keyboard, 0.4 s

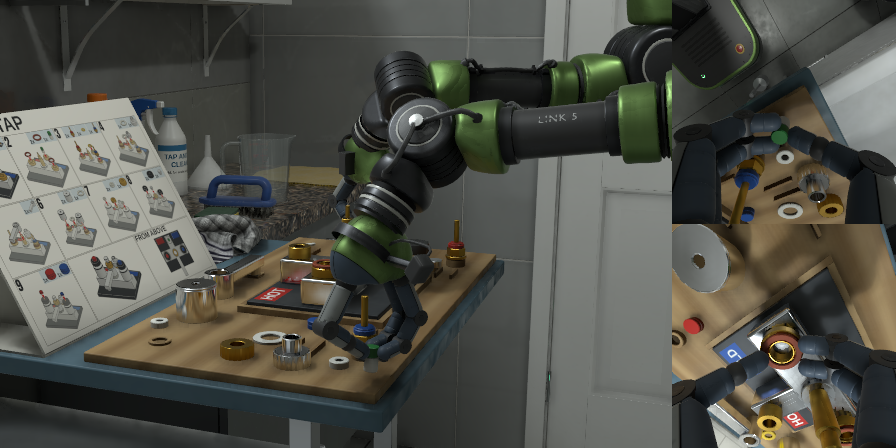R 43 303 1320, 0 100 4, 65 3 -76, 25, tips 0 -22 129, 12 21 131, -12 20 130. L 37 345 942, 0 100 0, -84 -1 -54, 5, tips 0 11 128, 12 -11 130, -12 -11 130. Base. Camera 379, 0 21 98, 100 0 0

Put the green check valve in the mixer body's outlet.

R> d5 r19 w3 z11 thumb 0 -5 0 index 0 5 0 middle 0 5 0 L> a12 r62 w43 e3 x4
